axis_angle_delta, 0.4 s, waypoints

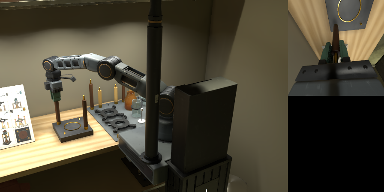R 579 361 192, 0 0 -100, -100 -4 0, 21. Base. Camera -929 735 880, 78 -47 -41, -51 -86 2

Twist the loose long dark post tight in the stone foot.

position: 0.0 -0.1 0.0; rotation: 0.00 0.00 -1.00 42.6; gripper: 3.6
base: 0.0 0.0 0.0
